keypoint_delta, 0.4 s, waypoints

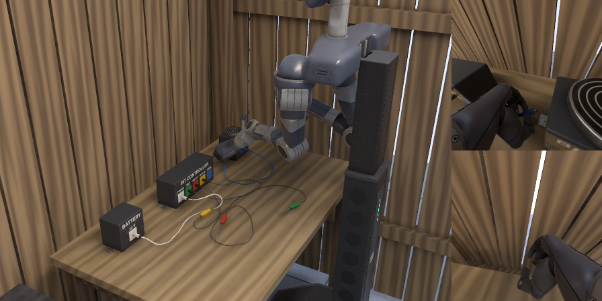R 284 916 2143, -35 88 31, 65 0 76, 11, tips 17 29 106, 17 66 108, 7 43 74, -10 40 66, -21 39 59. L -19 1021 1996, -9 88 46, 98 0 20, 0, tips 17 -34 106, 19 -56 108, 6 -44 64, -10 -41 58, -21 -41 52. Base. Camera 1048, 0 44 90, 100 1 0

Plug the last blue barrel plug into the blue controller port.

R501500500497500497503500504i500500500m500500500r500500500l500500499 L578459454477500496488500493t501493497i501507496m500499499r499499499l500500500 B500500500
